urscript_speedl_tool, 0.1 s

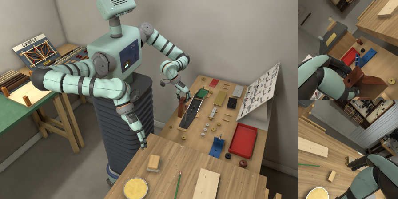R -74 662 579, 1 100 0, 52 0 -85, 81, tips 13 -10 103, 18 89 104, 3 90 105. L 154 823 990, 0 100 -1, -89 0 46, 21, tips 13 -22 104, 20 -55 105, 5 -55 105. Base. Camera 1081, -3 63 77, 100 5 0

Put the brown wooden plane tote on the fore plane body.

speedl(in_tool([0.000, 0.000, 0.000, 0.00, 0.00, 0.00]), a=5) # right
rq_move(0) # right
set_thumb([0.000, 0.000, 0.000]) # right
set_index([0.000, 0.000, 0.000]) # right
set_middle([0.000, 0.000, 0.000]) # right
speedl(in_tool([-0.165, -0.041, -0.026, 0.01, 0.03, 0.04]), a=5) # left
rq_move(235) # left
set_thumb([0.000, 0.000, 0.000]) # left
set_index([0.000, 0.000, 0.000]) # left
set_middle([0.000, 0.000, 0.000]) # left
set_base([0.000, 0.000, 0.00])
